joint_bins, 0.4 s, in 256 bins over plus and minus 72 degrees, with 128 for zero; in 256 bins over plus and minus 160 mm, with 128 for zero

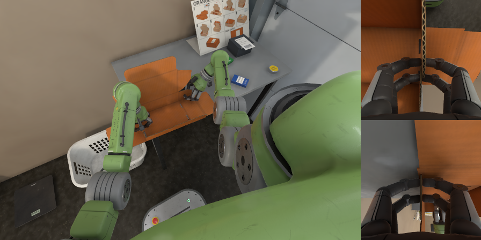R joints 31 29 25 34 83 -128 -156, 570 -318 819, 10 63 -77, -99 12 -4, 0, tips 18 -6 129, 18 9 128, -18 8 128, -18 -7 127. L joints -30 8 43 54 46 -129 -17, 509 -41 827, 4 -1 -100, 6 100 0, 0, tips 19 9 130, 18 -5 129, -18 -7 130, -18 7 130. Torso joints 689. Base. Camera 87 -30 1520, 45 -24 -86, -47 -88 0

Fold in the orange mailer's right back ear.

128 128 128 128 128 128 128 0 128 128 128 128 128 128 128 128 128 128 128 128 128 130 123 127 124 135 123 0 128 128 128 128 128 128 128 128 128 128 128 128 128 128 128 128
